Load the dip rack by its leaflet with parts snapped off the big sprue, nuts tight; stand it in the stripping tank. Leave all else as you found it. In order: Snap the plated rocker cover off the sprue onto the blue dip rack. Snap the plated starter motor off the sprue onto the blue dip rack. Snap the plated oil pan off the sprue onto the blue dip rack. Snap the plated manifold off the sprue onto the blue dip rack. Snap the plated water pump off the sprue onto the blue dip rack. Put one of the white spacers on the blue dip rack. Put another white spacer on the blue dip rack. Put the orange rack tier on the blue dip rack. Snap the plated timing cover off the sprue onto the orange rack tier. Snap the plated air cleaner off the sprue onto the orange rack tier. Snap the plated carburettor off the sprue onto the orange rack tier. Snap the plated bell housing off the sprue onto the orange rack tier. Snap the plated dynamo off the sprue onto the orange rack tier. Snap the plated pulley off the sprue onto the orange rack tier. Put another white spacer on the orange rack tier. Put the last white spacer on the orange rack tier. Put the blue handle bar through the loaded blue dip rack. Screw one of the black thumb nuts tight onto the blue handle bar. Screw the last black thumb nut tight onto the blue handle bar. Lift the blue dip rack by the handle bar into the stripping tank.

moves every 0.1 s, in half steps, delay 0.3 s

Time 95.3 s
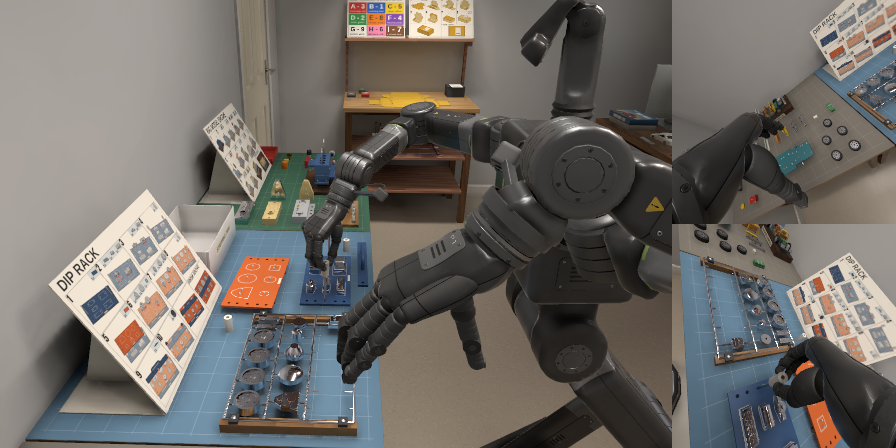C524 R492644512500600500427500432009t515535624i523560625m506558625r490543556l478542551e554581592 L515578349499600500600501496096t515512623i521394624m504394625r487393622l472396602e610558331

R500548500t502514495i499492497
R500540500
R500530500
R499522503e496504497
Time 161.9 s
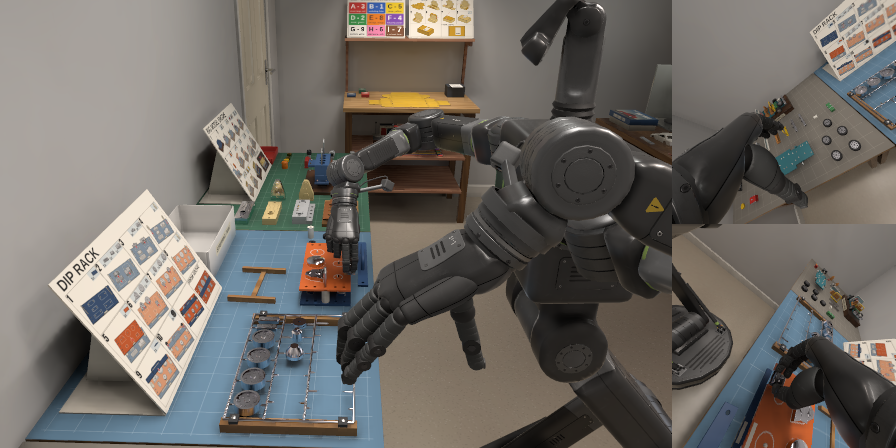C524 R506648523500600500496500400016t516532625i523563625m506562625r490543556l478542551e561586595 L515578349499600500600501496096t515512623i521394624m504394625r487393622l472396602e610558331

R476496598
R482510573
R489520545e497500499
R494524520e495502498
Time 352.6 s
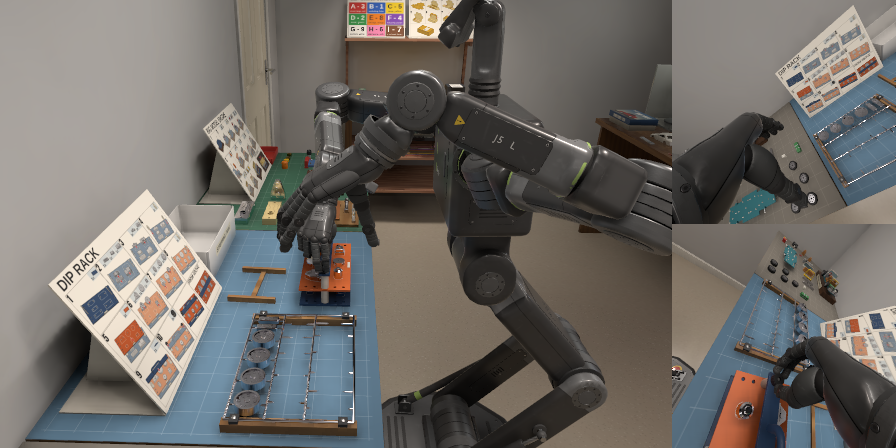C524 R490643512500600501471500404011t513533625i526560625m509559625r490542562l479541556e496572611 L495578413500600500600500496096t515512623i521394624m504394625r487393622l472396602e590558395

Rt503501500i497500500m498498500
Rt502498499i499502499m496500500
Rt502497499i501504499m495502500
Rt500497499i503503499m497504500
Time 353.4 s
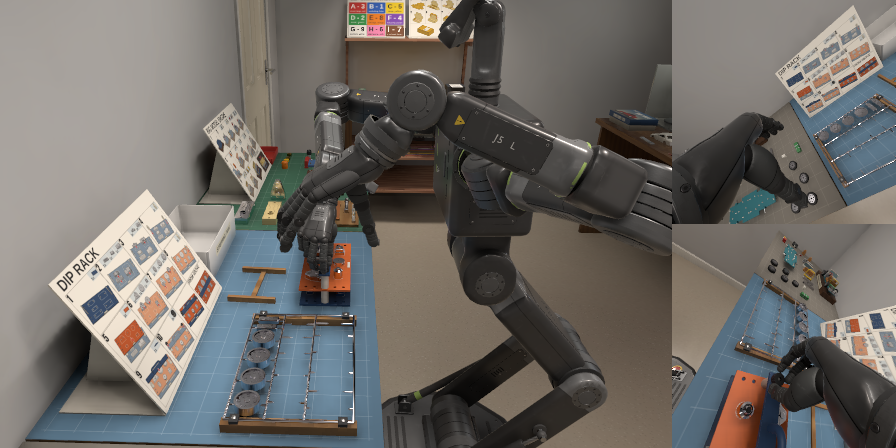C524 R491643512500600501471501404017t521529624i522566624m501556625r490542562l479541556e496572611 L495578413500600500600500496096t515512623i521394624m504394625r487393622l472396602e590558395

Rt498508500i500493500m504498500
Rt504511499i496493499m501493499
Rt505512498i494493499m500492499
Rt507509498i495496499m499493498
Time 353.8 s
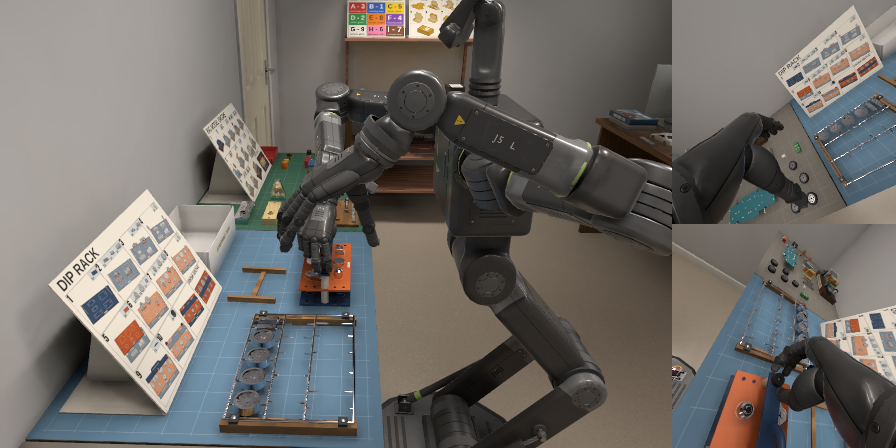C524 R491643512500600501471500404015t508531624i532559625m510565625r490542562l479541556e496572611 L495578413500600500600500496096t515512623i521394624m504394625r487393622l472396602e590558395

Rt507508498
Rt507508498i496496498m498493498
Rt508509497i496496498m497493498
Ri495497498m497493498
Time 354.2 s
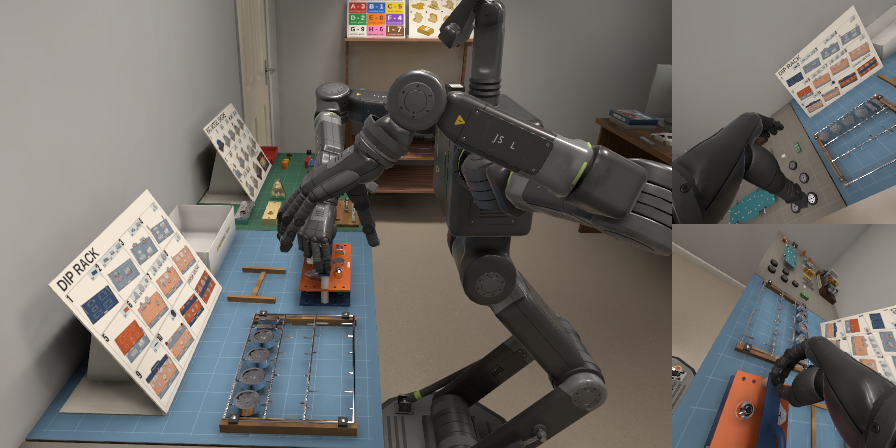C524 R491643512500600501471500404009t510535625i528557625m511560625r490542562l479541556e496572611 L495578413500600500600500496096t515512623i521394624m504394625r487393622l472396602e590558395

Rt508510497i494496498m497492498
Rm497492498
Rt506512496i495495497
Rt505512496m498494498
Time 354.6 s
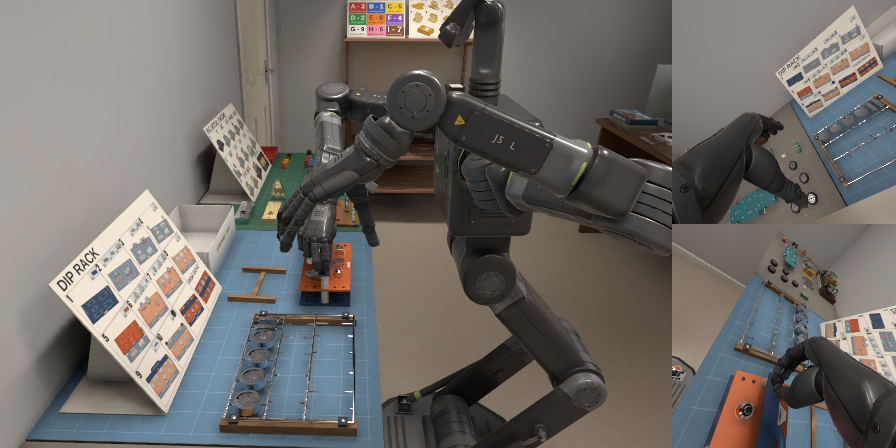C524 R490643512500600501471500404011t514533625i525560626m508558625r490542562l479541556e496572611 L495578413500600500600500496096t515512623i521394624m504394625r487393622l472396602e590558395

Rt503500499i498501499m497500500
Rt502496500i501504500m495502501
Rm496504501
Rt497497500i505501500m499506501
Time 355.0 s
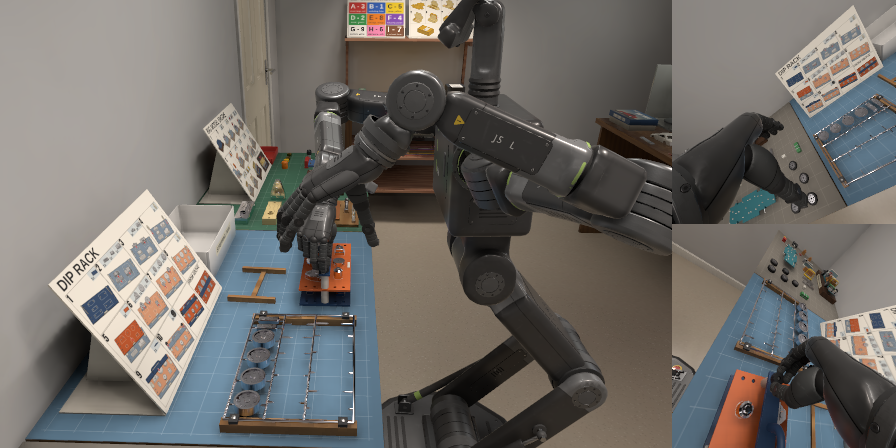C524 R490644512500600501471501404009t520533625i520562625m505553624r490542562l479541556e496572611 L495578413500600500600500496096t515512623i521394624m504394625r487393622l472396602e590558395

Rt491499500i508497500m504508500
Rt487501500i510493500m508509500
Rt489503500i507493500m508506500
Rt495506499i502493499m506501499
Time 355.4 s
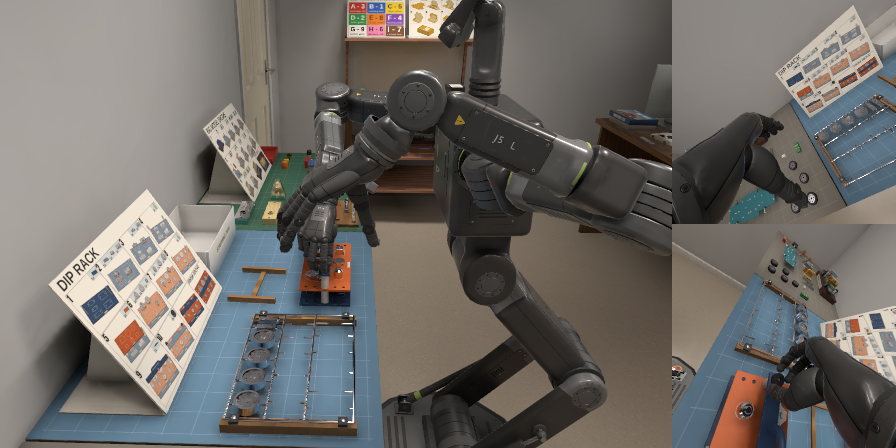C524 R491643512500600501471500404017t520529625i523565625m501558625r490542562l479541556e496572611 L495578413500600500600500496096t515512623i521394624m504394625r487393622l472396602e590558395

Rt502510499i497493499m503495499
Rt505512498i494493499m500492499
Rt507509499i495495499m499492499
Rt507508498
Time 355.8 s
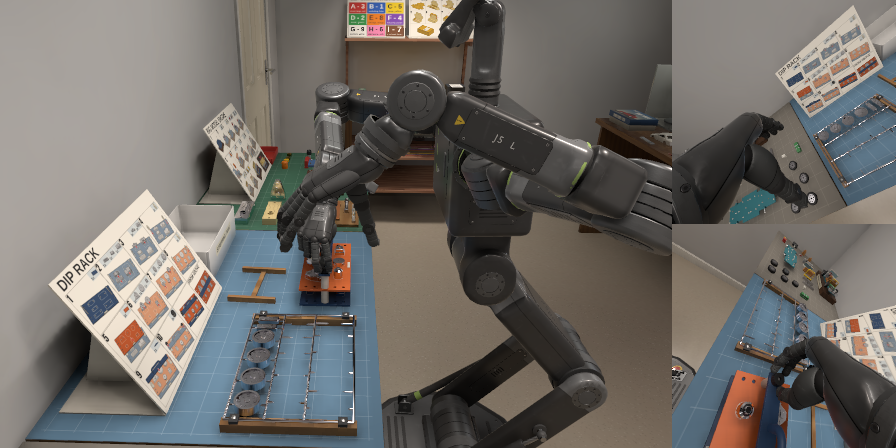C524 R491643512500600501471500404013t508533624i531557625m510564625r490542562l479541556e496572611 L495578413500600500600500496096t515512623i521394624m504394625r487393622l472396602e590558395

Rt508508498i496496498m498494498
Rt508509497i496496498m498494498
Rt508509497i495497498m497493498
Rt508510497i495496498m497493498
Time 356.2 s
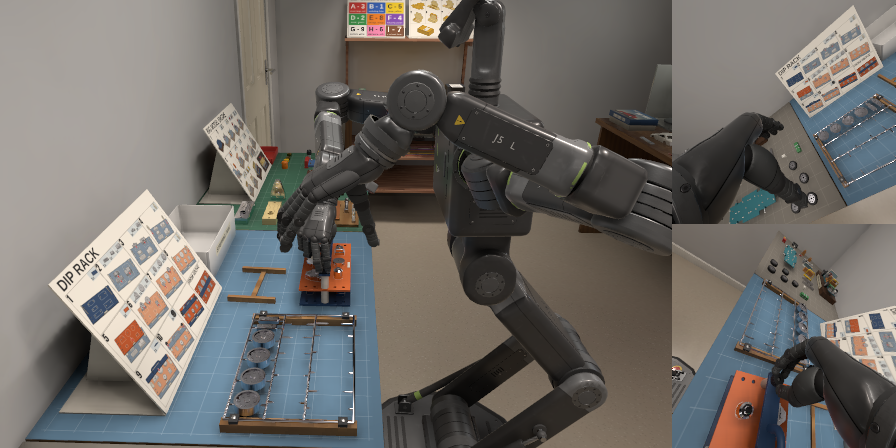C524 R490643512500600500471500404009t510534625i528557625m510560625r490542562l479541556e496572611 L495578413500600500600500496096t515512623i521394624m504394625r487393622l472396602e590558395

Rt508510497i494496498m497492499
Rt507511497m497492499
Ri496494497
Rt503501499i498500499m498499499
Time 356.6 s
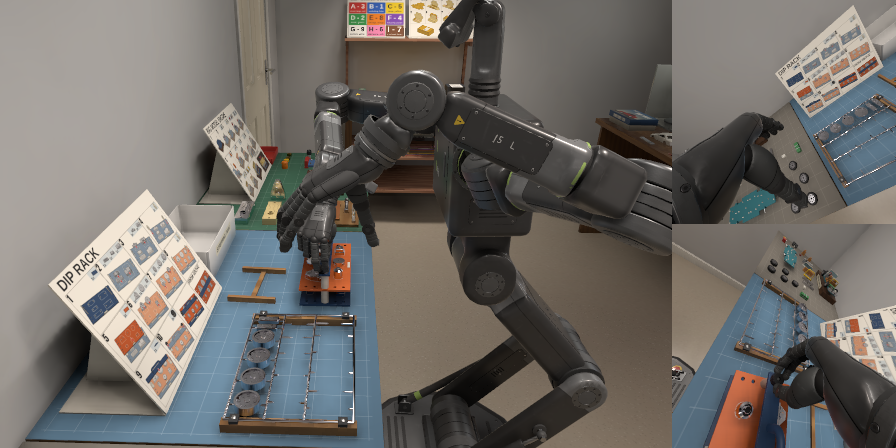C524 R490643512500600501471500404011t515533625i525560626m507558625r490542562l479541556e496572611 L495578413500600500600500496096t515512623i521394624m504394625r487393622l472396602e590558395

Rt502498499i500503499m496501499
Rt502496499i501504499m495502500
Rt499497500i503502500m497504501
Rt493498500i507499500m502507500
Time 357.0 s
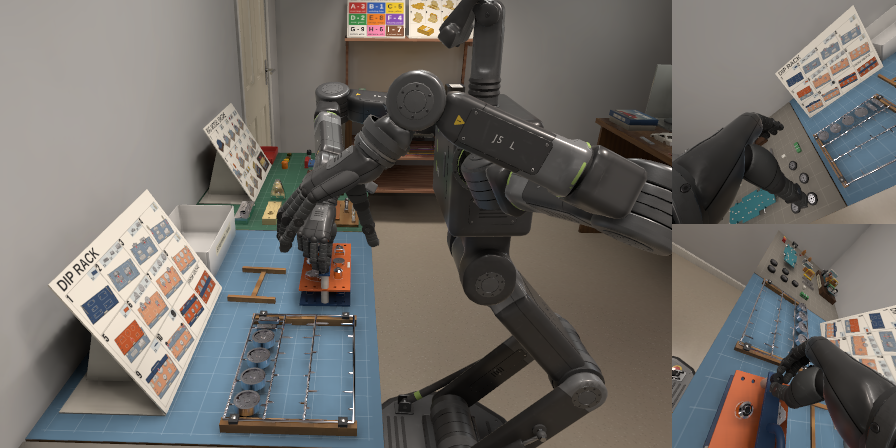C524 R490643512500600501471500404011t520532625i520563625m504554625r490542562l479541556e496572611 L495578413500600500600500496096t515512623i521394624m504394625r487393622l472396602e590558395

Rt488500500i510495500m507509500
Rt488502500i508493500m509508500
Rt493504500i504493500m507503500
Rt500508499i499493499m504497499
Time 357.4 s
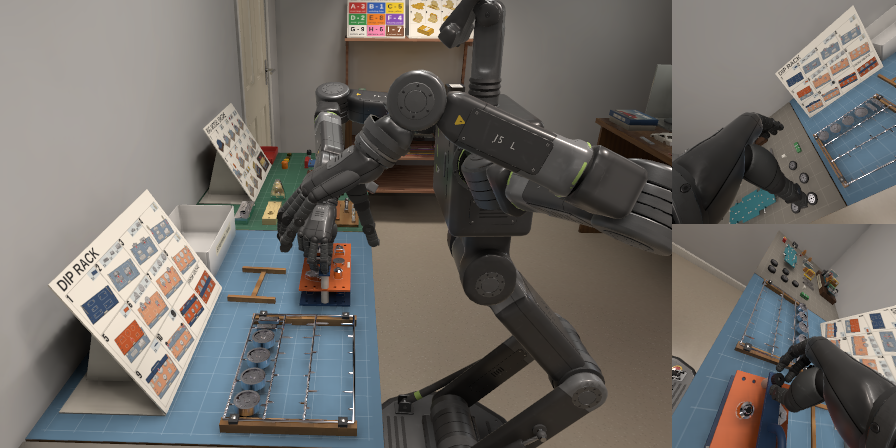C524 R491643512500600501471500404018t517529624i526565625m502559625r490542562l479541556e496572611 L495578413500600500600500496096t515512623i521394624m504394625r487393622l472396602e590558395

Rt504512499i495492499m501493499
Rt505512498i494493499m500492499
Rt507508499i495495499m499493499
Rt507508498i496496498m498493498
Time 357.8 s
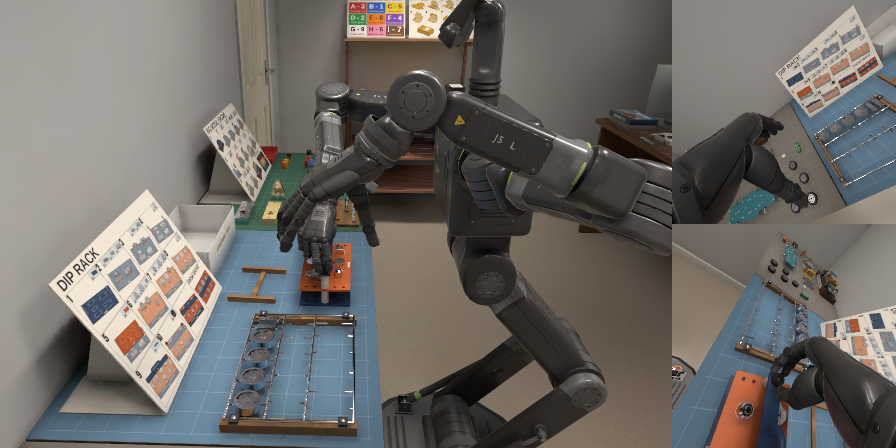C524 R491643512500600501471500404013t508533624i531557625m510564625r490542562l479541556e496572611 L495578413500600500600500496096t515512623i521394624m504394625r487393622l472396602e590558395

Rt508508498i496496498m497493498
Rt508509497i495496498m497493498
Rt508509497i495496498m496492498
Rt508510496i495496497
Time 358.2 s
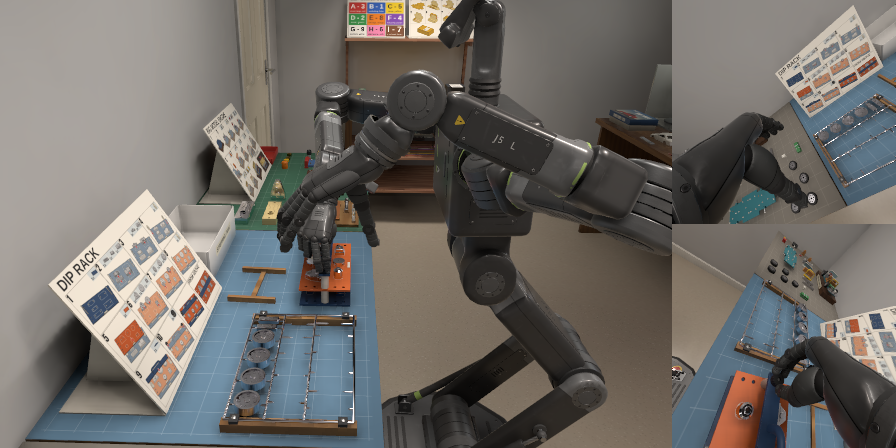C524 R490643512500600500471500404009t510534625i528557626m511561625r490542562l479541556e496572611 L495578413500600500600500496096t515512623i521394624m504394625r487393622l472396602e590558395

Ri495495497m497492498
R501500502t506511496i495494497m498493498
hold
Rt502499500i499501500m496500500
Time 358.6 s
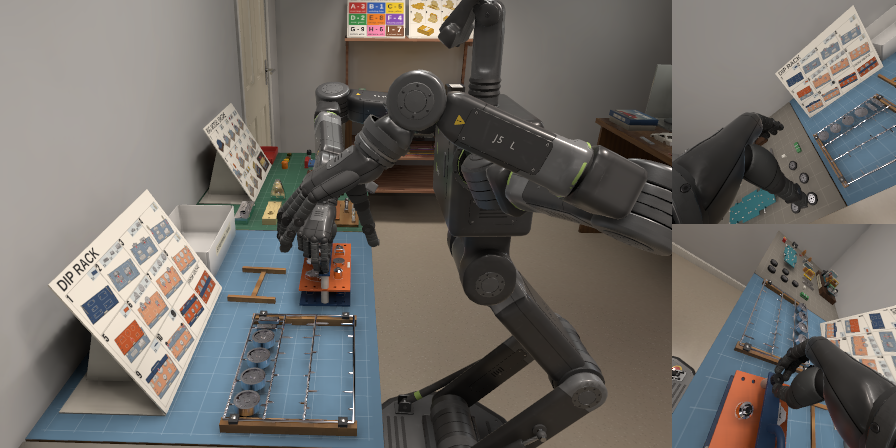C524 R490643512500600501471500404011t517533625i524561625m507557625r490542562l479541556e496572611 L495578413500600500600500496096t515512623i521394624m504394625r487393622l472396602e590558395

Rt501496500i501504500m495502501
Rt500496500i503503500m496504501
Rt496497500i506501500m500506500
Rt490499500i509496500m505508500
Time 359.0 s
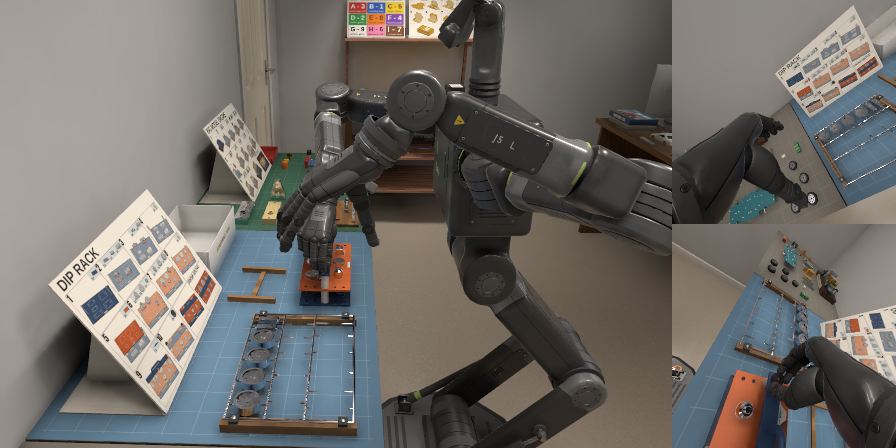C524 R490644512500600501471500404011t521532624i520563625m503554625r490542562l479541556e496572611 L495578413500600500600500496096t515512623i521394624m504394625r487393622l472396602e590558395

Rt487502500i509493500m508508500
Rt490504500i505493500m508505500
Rt497507499i501493499m505500499
Rt503510499i496493499m502494499
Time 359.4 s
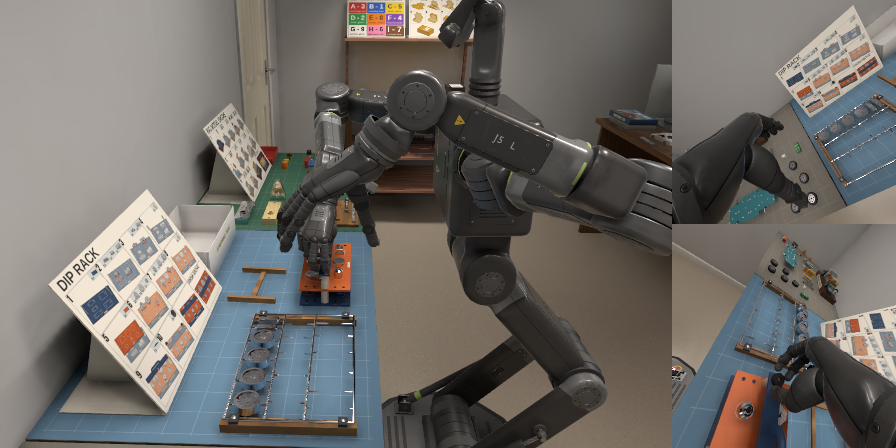C524 R491644512500600501471500404019t515529624i528564625m504561625r490542562l479541556e496572611 L495578413500600500600500496096t515512623i521394624m504394625r487393622l472396602e590558395

Rt506512498i495493498m500492499
Rt507509499i495495499m499493499
Ri496496498m499494498
Rt507508498i496496498m498494498
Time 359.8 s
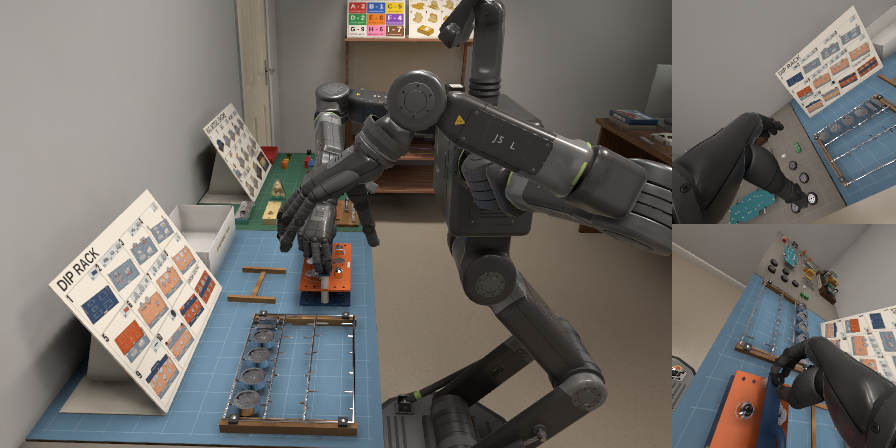C524 R491644512500600501471500404009t509535624i530556625m510561625r490542562l479541556e496572611 L495578413500600500600500496096t515512623i521394624m504394625r487393622l472396602e590558395

Rt507509497i496496498m497493498
Rt508509497i495496498
Rt508510497i494496498m497493498
Rt507511497i494496498m497492499
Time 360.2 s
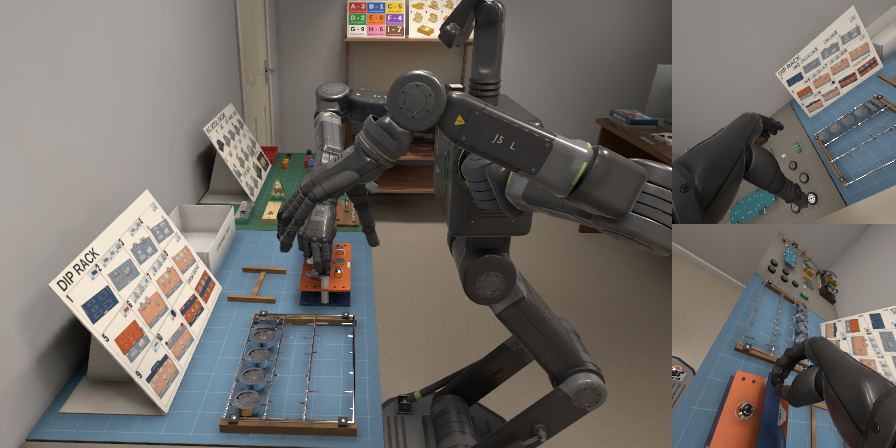C524 R491643512500600501471500404010t511534625i528558625m510560625r490542562l479541556e496572611 L495578413500600500600500496096t515512623i521394624m504394625r487393622l472396602e590558395

Rt506512497i495495498
Rt505512496m498493498
Rt503501499i498501499m497499499
Rt502497499i500504499m495502500
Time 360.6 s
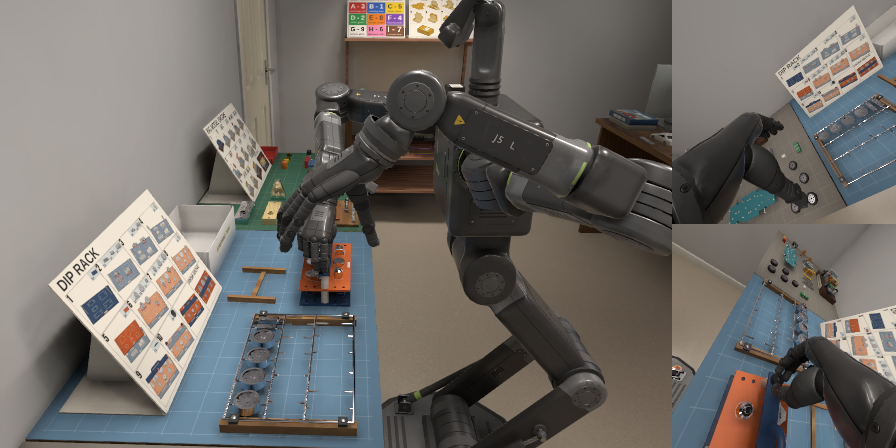C524 R490643512500600501471500404011t517532625i522561626m506556625r490542562l479541556e496572611 L495578413500600500600500496096t515512623i521394624m504394625r487393622l472396602e590558395

hold
Rt498497500i504502500m498505501
Rt492498500i508498500m503508500
Rt488500500i510494500m507509500
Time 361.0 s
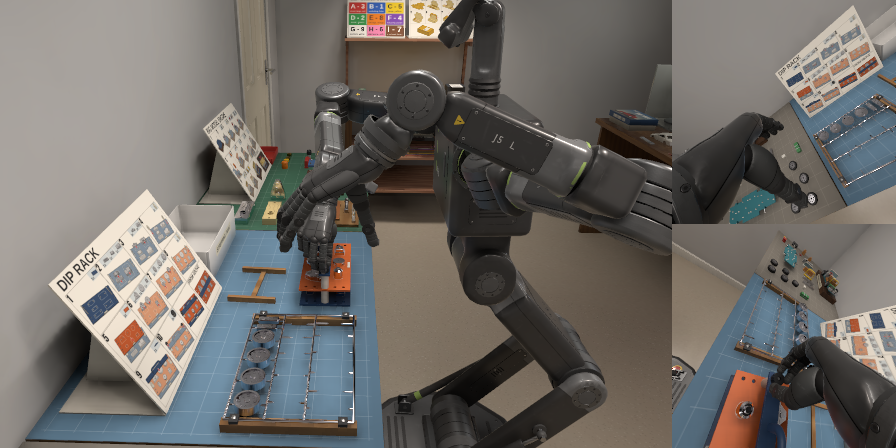C524 R490644512500600501471501404014t520531624i520564625m502554625r490542562l479541556e496572611 L495578413500600500600500496096t515512623i521394624m504394625r487393622l472396602e590558395

R499500503t488502500i508493500m509508500
Rt494505500i503493500m507502500
Rt501509499i498493499m504496499
Rt505513498i495492498m500492498
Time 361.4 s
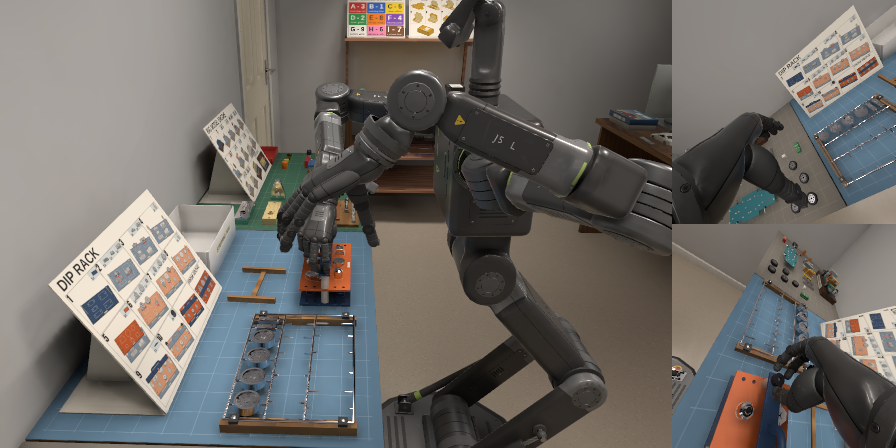C524 R491644512500600501471500404019t512529624i530562625m505563625r490542562l479541556e496572610 L495578413500600500600500496096t515512623i521394624m504394625r487393622l472396602e590558395

Rt508510499i495495499m499491498
hold
Rt507508498i496496499
Rt507509497i495497498m497493498
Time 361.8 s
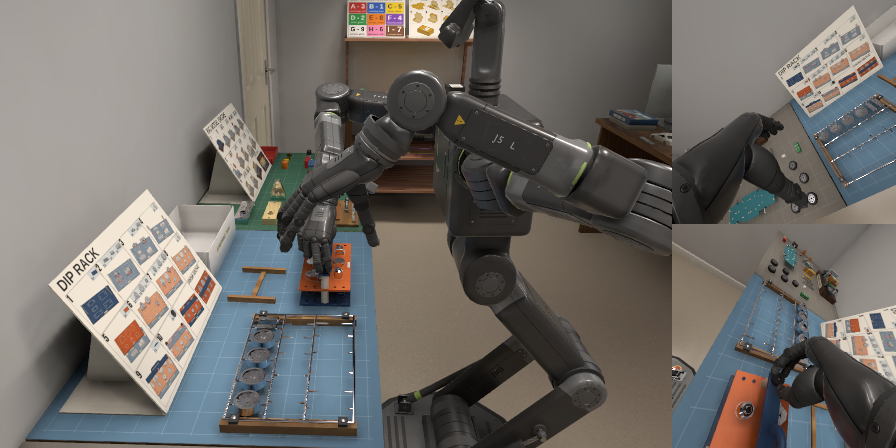C524 R491644512500600501471500404009t509535624i530556625m511561625r490542562l479541556e496572611 L495578413500600500600500496096t515512623i521394624m504394625r487393622l472396602e590558395

Rt508509497i495497498
Rt508510497i494497498m496492498
Rt508511497i495496498
Rt507511497i495495498m497493499
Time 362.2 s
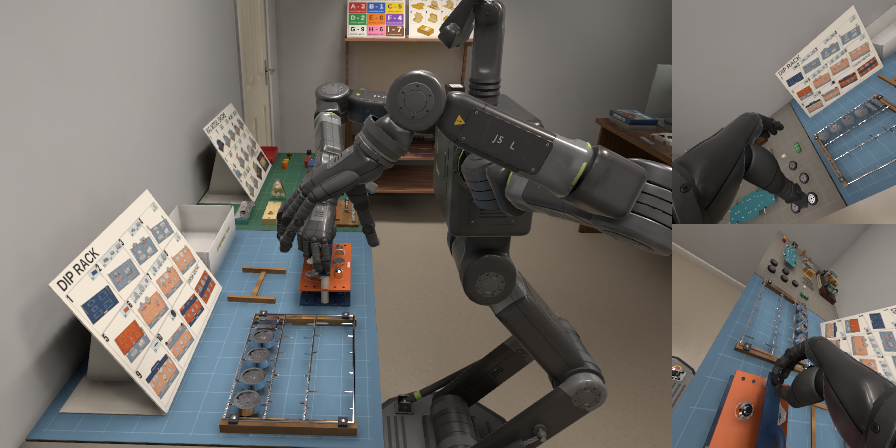C524 R490644512500600501471500404010t511533625i527558625m510559625r490542562l479541556e496572611 L495578413500600500600500496096t515512623i521394624m504394625r487393622l472396602e590558395

Ri496495498m498493499
Rt503501499i497500499m498498500
Rt503498499i499503499m496501500
Rt502496499i501504499m495502500
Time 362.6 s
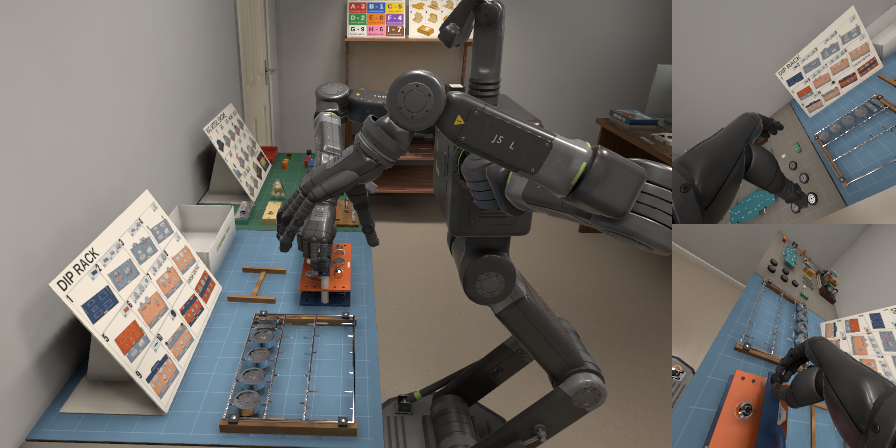C524 R490644512500600501471500404010t518533625i522561625m506555625r490542562l479541556e496572611 L495578413500600500600500496096t515512623i521394624m504394625r487393622l472396602e590558395

Rt500497500i503503500m497504500
Rt495498500i507500500m501506500
Rt489500500i509496500m506509500
Rt487502500i509493500m509508500
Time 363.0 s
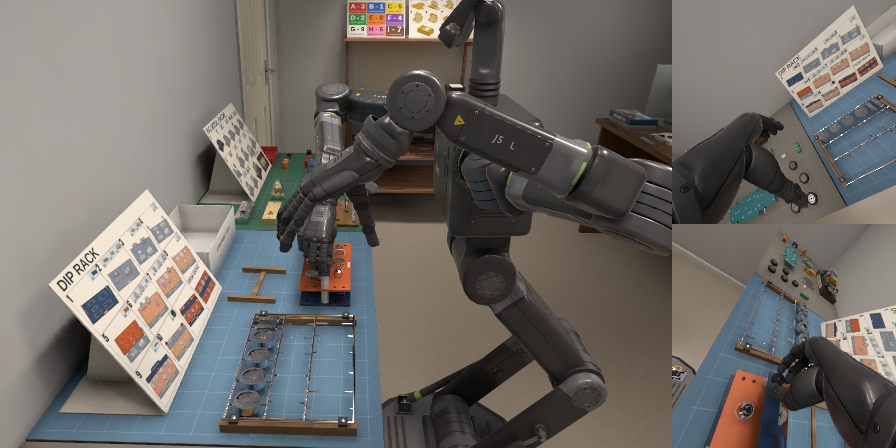C524 R491644512500600501471500404015t521530624i521565624m501555625r490542562l479541556e496572611 L495578413500600500600500496096t515512623i521394624m504394625r487393622l472396602e590558395

Rt491504500i505493500m507504500
Rt498507499i500493499m505498499
Rt504511499i495492499m501493499
Rt506512498i494493499m500492499
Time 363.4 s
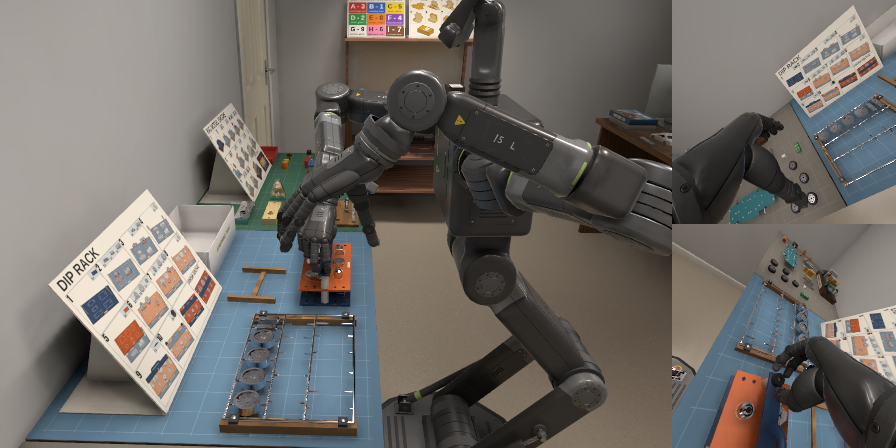C524 R491644512500600501471500404018t509530624i531561625m508564625r490542562l479541556e496572611 L495578413500600500600500496096t515512623i521394624m504394625r487393622l472396602e590558395

Rt507509499i496495499m499493499
Rt507508498i496496498
Rt508508498m498493498
Rt508509497i495497498m497493498
